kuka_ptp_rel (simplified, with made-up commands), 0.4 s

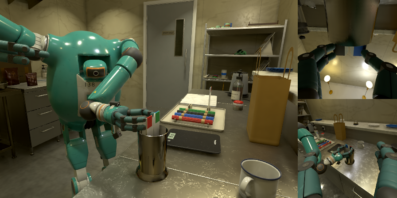R joints -49 133 28 84 43 66 150, 506 -297 351, 39 91 -15, 92 -39 -1, 126, tips 0 -75 146, 12 74 147, -12 74 147. L joints 99 -4 -116 59 23 -100 37, 608 -46 172, 92 38 5, -39 92 3, 58, tips 0 40 145, 12 -35 147, -12 -35 147. Torso joints 481. Base. Camera 1012 -350 350, -77 59 -23, 61 80 1

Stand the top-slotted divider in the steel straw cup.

L: PTP_REL {A1 -1.11, A2 -0.66, A3 -0.40, A4 -1.39, A5 -0.50, A6 0.43, A7 0.16}
L: GRIP(43.5)
L: SET_thumb({thumb_x 0.0, thumb_y 1.7, thumb_z 0.5})
L: SET_index({index_x 0.0, index_y -1.5, index_z -0.1})
L: SET_middle({middle_x 0.0, middle_y -1.5, middle_z 0.0})
